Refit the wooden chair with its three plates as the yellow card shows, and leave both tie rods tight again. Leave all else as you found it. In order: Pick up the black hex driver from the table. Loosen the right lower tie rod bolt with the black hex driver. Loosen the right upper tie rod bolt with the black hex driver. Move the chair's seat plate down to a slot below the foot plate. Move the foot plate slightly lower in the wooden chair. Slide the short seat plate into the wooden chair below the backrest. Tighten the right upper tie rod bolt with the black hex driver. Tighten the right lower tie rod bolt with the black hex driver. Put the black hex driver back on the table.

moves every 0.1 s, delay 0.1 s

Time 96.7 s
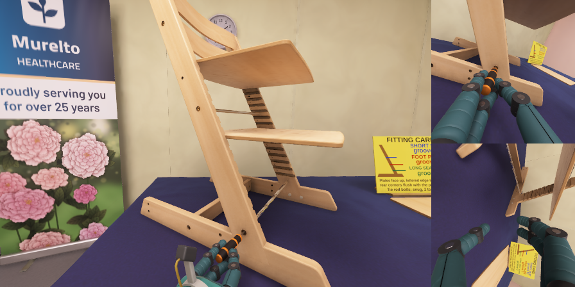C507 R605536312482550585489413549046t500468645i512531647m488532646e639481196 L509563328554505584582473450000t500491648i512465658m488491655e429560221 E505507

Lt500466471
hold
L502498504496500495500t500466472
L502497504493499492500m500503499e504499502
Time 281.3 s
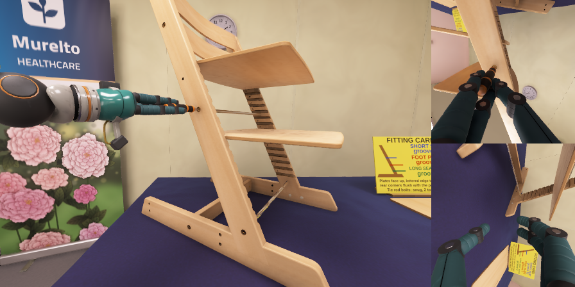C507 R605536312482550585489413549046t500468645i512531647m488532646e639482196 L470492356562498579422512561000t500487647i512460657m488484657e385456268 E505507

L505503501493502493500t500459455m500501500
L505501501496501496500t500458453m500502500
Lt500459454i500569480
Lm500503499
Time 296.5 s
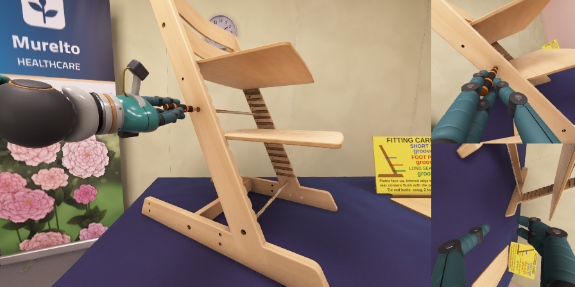C507 R605536312482550585489413549046t500468645i512531647m488532646e639482196 L481495348554495584578541453000t500489648i512465658m488492655e383481270 E505507

L503497503491500490500t500458459
L503497503490500489500t500459460
L503498504491500490500t500462465m500509498
Lt500461463
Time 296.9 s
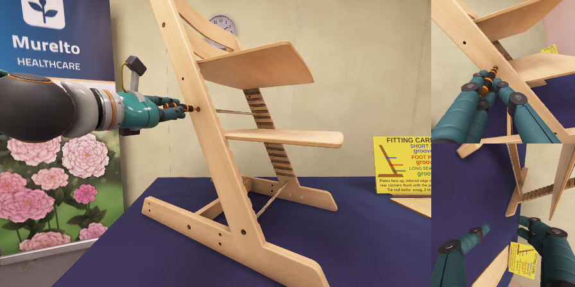C507 R605536312482550585489413549046t500468645i512531647m488532646e639481196 L481494348554497584581531450000t500489648i512465658m488492655e383481269 E505507

L502499504t500463466m500509498
Lt500461464m500510497
Lt500463466
L503499504493500493500t500460463
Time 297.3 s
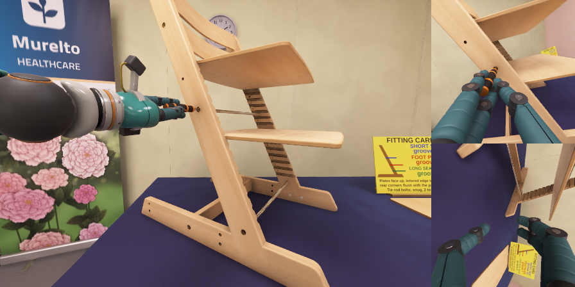C507 R605536312482550585489413549046t500468645i512531647m488532646e639481196 L481494348554496584581530450000t500490648i512465658m488492656e383482269 E505507

L503498504491500490500t500464468m500507498
L503497504489500487500t500462466m500506498
L503497504488500486500t500464468m500505498
L503497504489500488500t500463467m500505499
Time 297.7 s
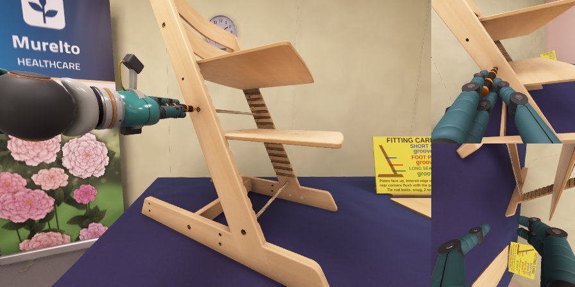C507 R605536312482550585489413548046t500468645i512531647m488532646e639481196 L481493348553496585583520448000t500490648i512466658m488492655e383483269 E505507

Lm500502500
Lt500466471m500501500
Lt500464468m500501500
Lt500466471m500502499
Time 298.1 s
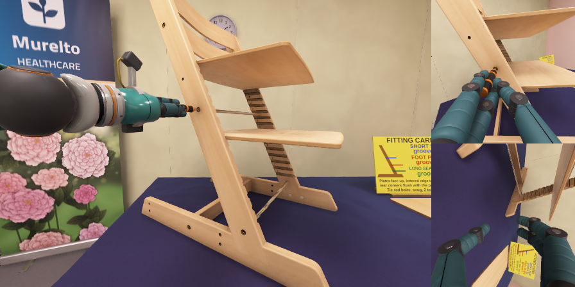C507 R605536312482550585489413548046t500468645i512531647m488532646e639482196 L481493348553497585584512448000t500490648i512466658m488491656e383483269 E505507

L502500504495500495500t500464468m500499500
L502499504493501493500t500466470m500497500e501494502
L502498504492501491500t500463467m500495501e501489502
L502498505491501491500t500467472m500495501e502488502
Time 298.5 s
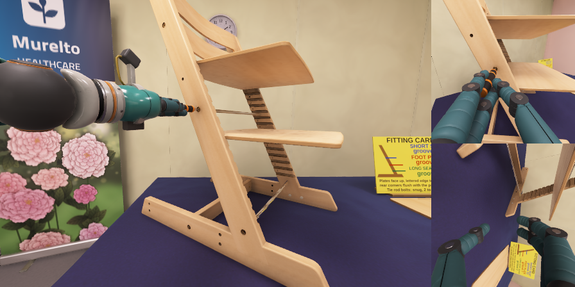C507 R605536312482550585489413549046t500468645i512531647m488532646e639481196 L482492348553498585585503447000t500489647i512466658m488492655e383482269 E505507

L501499505493501493500t500467471m500494501e501490502
Lm500494500
hold
Lm500492501
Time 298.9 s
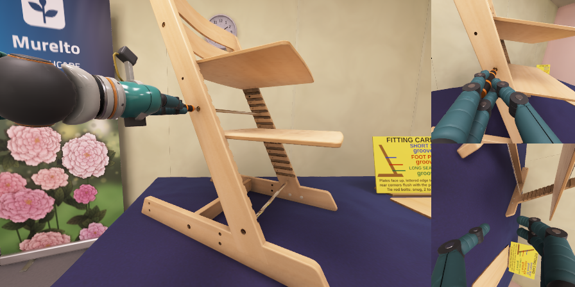C507 R605536312482550585489413548046t500468645i512531647m488532646e639481196 L482490348552498585585493448000t500487646i512467658m488492655e383479270 E505507

Lm500492502
L501501505495502498500m500491502e500490500
L501498505491503492500m500491502e501481500
L500496505489503487500i500561479m500492501e501477500
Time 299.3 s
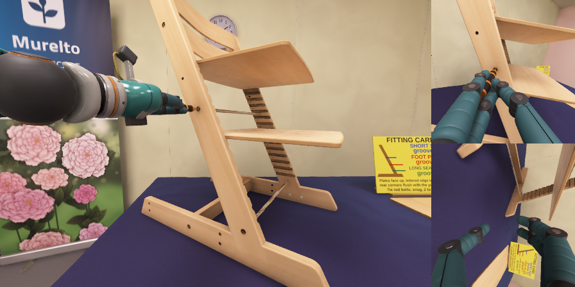C507 R605536312482550585489413548046t500468645i512531647m488532646e639481196 L482490348552499586585487448000t500487646i512470658m488490656e383478270 E505507

L500496505488502485500i500559479m500491501e501480500
L500496505488501485500i500559479m500488501e502483500
L500496506488501485500e501485499
L499498506490502488500m500488502e501489499
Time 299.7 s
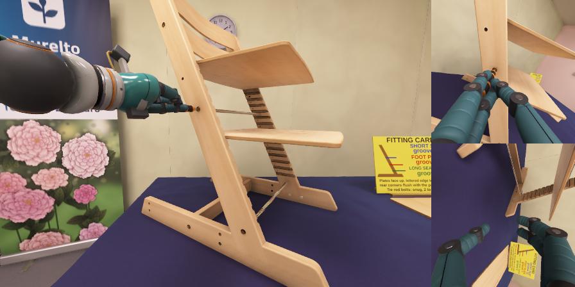C507 R605536312482550585489413548046t500468645i512531647m488532646e639481196 L481488348552501585579462452000t500486645i512472658m488492655e384470270 E505507

L500500506i500558479
Li500557478m500488502
Lt500476479i500513495
Lt500479482i500499499
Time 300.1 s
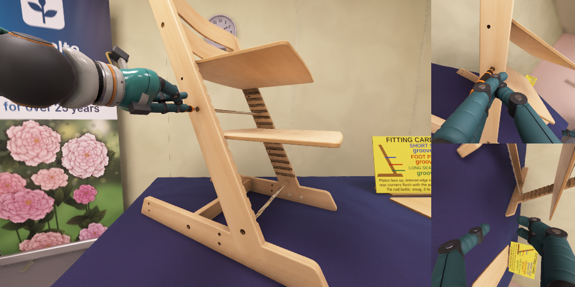C507 R605536312482550585489413549046t500468645i512531647m488532646e639481196 L482488348554502584575453453000t500482643i512500652m488486656e384467270 E505507

Lt500497495i500489500m500487501
Lt500517503i500489500
Lt500517503i500489500
Lt500517503i500490499m500488502
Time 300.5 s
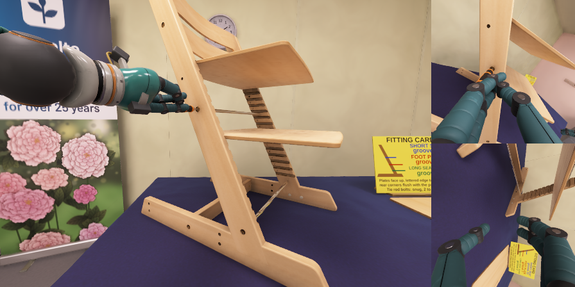C507 R605536312482550585489413549046t500468645i512531647m488532646e639481196 L482488348554502584575453453000t500486642i512499650m488488656e384467270 E505507

Lt500516502i500490499m500488501
Lt500516502i500492499m500488501
Lt500516502i500489499
L496501504t500515501i500489499
